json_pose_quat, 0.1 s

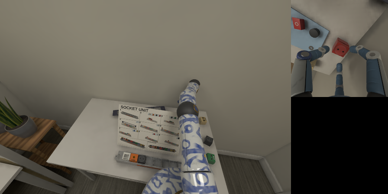R 712 -60 79, 4 0 -100, 100 4 4, 60, tips 0 -38 147, 33 19 147, -33 19 147. Base. Camera 22 165 812, 72 12 -69, 16 -99 0
{"arm": {"position": [0.712, -0.060, 0.079], "rotation": [0.015, 0.691, 0.722, 0.012], "gripper": 0.060, "thumb": [0.000, -0.038, 0.147], "index": [0.033, 0.019, 0.147], "middle": [-0.033, 0.019, 0.147]}, "base": [0.000, 0.000, 0.000]}

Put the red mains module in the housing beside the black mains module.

{"arm": {"position": [0.714, -0.059, 0.077], "rotation": [0.017, 0.690, 0.723, 0.017], "gripper": 0.059, "index": [0.033, 0.019, 0.146], "middle": [-0.033, 0.019, 0.146]}}
